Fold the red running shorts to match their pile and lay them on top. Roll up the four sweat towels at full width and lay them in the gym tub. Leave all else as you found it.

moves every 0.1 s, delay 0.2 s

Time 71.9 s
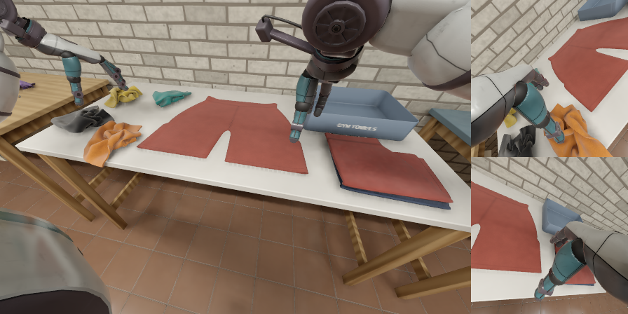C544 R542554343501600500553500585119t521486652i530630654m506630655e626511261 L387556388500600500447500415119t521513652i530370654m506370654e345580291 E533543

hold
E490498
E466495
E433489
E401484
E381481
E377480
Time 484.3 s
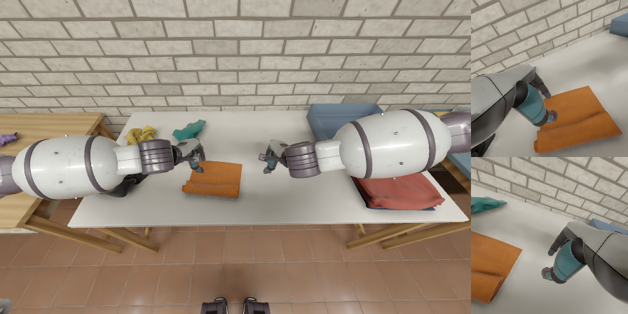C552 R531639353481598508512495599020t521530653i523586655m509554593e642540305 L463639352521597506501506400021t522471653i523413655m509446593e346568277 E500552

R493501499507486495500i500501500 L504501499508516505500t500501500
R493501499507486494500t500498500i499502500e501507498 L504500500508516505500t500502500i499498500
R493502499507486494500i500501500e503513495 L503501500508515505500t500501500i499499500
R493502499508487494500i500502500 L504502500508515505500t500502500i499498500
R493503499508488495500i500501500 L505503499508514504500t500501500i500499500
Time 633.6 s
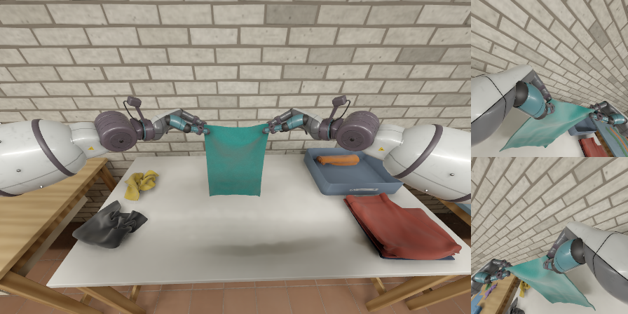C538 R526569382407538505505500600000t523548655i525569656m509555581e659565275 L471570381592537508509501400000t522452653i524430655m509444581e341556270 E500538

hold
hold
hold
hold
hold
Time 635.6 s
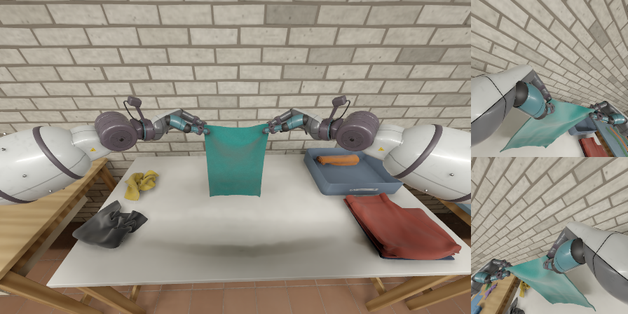C538 R526569382407538505505500600000t523548655i525569656m509555581e659565275 L471570381592538508509500400000t522452653i524430655m509444581e343570270 E500538

Le507523500
Le508524500
Le510524500
L500500500e511524500
Le508518500
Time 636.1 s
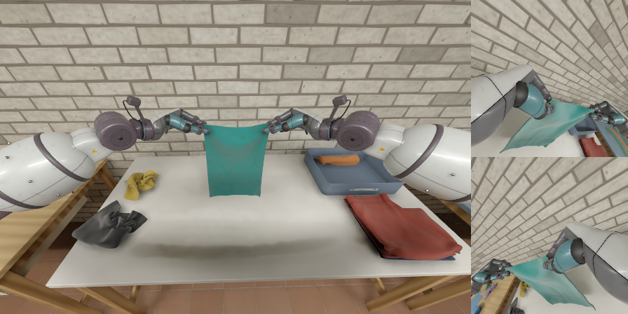C538 R526569382407538505505500600000t523548655i525569656m509555581e659565275 L471569381592537508509500400000t522452653i524430655m509444581e347581269 E500538

hold
hold
hold
hold
hold
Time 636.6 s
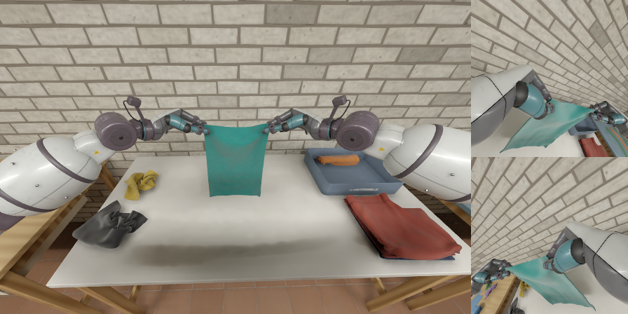C538 R526569382407538505505500600000t523548655i525569656m509555581e659565275 L471569381592538508509500400000t522452653i524430655m509444581e350588270 E500538

hold
Re498508500
Re496516500
Re495520500
Re494521500
Re494522500
Re493522500
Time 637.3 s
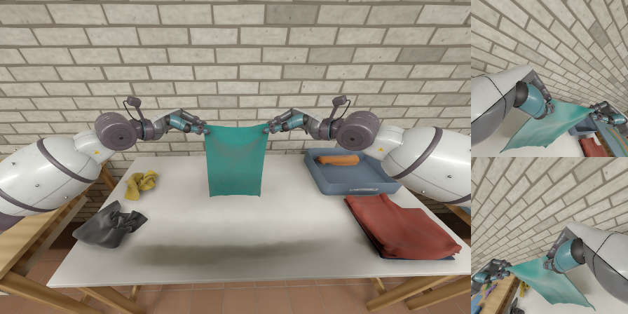C538 R526569382408538505505500600000t523548655i525569656m509555581e657573275 L471570381592537508509500400000t522452653i524430655m509444581e350588270 E500538

R499501500e492523500
Re491523500
Re490524500
Re489525500
Re491520501
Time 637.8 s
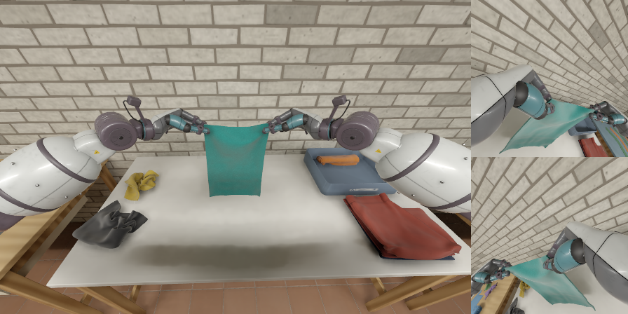C538 R526569382407538505505500600000t523548655i525569656m509555581e654583275 L471569381592537508509501400000t522452653i524430655m509444581e350588270 E500538

hold
R500500500
hold
hold
hold
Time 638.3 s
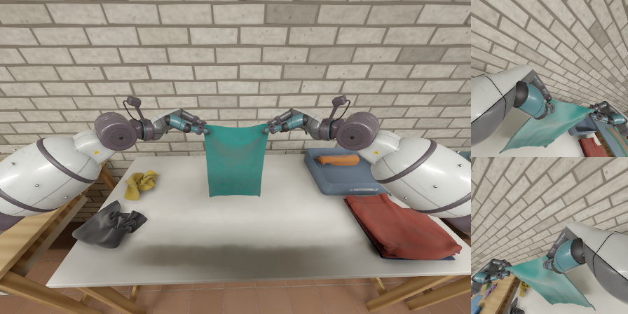C538 R526569382407538505505500600000t523548655i525569656m509555581e650590275 L471569381592537508509500400000t522452653i524430655m509444581e350588269 E500538

hold
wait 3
R500500500492501501500 L499500500492499500500
R501500501484503501500 L499500500484498499500
R501501502480504501500 L499500501480496499500
R501503502478504501500 L499503501478496499500
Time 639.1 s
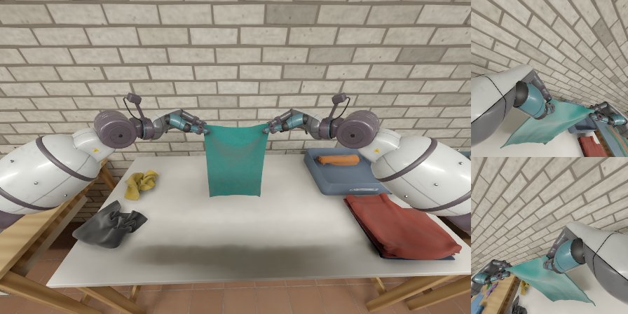C538 R526569382407537503506508600000t523548655i525569656m509555581e650590276 L471569381593537506510493401000t522452653i524430655m509444581e350588270 E500538

R501503501476505502500 L498503501476495499500
R502503500475506502500 L498503501475494499500
R502504500475506502500 L498504501474494498500
R502505501474505502500 L498505500474495498500
R502505501474505502500 L498505501474495498500
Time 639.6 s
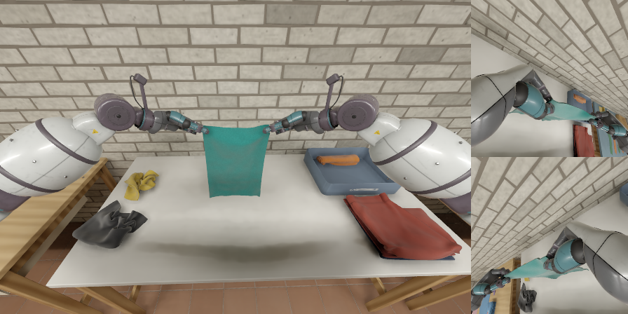C538 R527571382406533496514549586000t522548654i525569656m509555581e648586282 L470571381594534499517451415000t521452653i524430655m509444581e352584277 E500538

R501504501474504502500 L499504501475496498500
R501504501475503502500 L500504501475496498500
R501503502475503502500 L500503501475497498500
R500503501475503502500 L500504501475497498500
R500504501475503502500 L499504501475497498500
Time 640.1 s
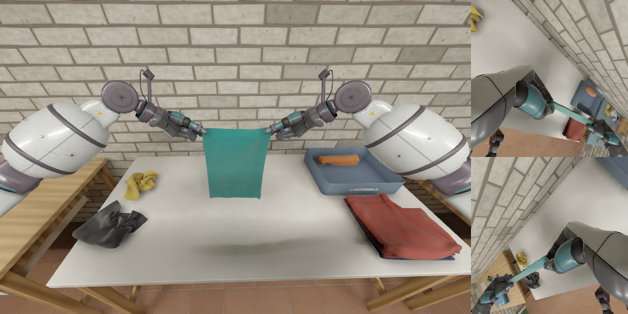C538 R527573382404525490517584552000t521548654i525569656m509555581e643583290 L469573381597525494519416449000t520452653i524430654m509444581e356581285 E500538

R500504501476503503500 L499504501475497498500
R500504501476503503500 L500503501476497498500
R500504500475503503500 L501503501476497498500
R500504500475503503500 L500503500475498497500
R500504500475503503500 L499503500475497497500
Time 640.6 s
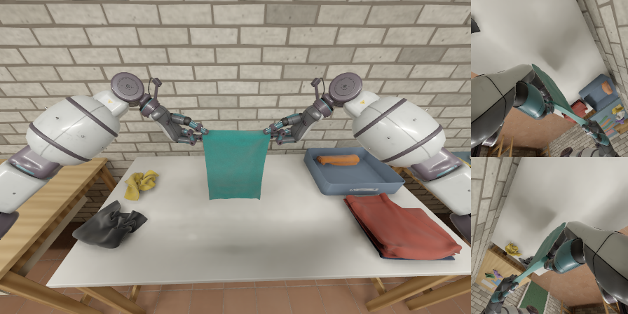C538 R527574383402515487514599507000t521548654i525569656m509555581e637582298 L469575381598515490515401494000t519453653i525431654m509444581e362580293 E500538

R500504500475502503500 L500504500475497497500
R500503500476502503500 L500504500476497497500
R500503500476503503500 L500504500476497497500
R500503499475503503500 L500504499475497498500
R500504499475503503500 L500503499475497497500
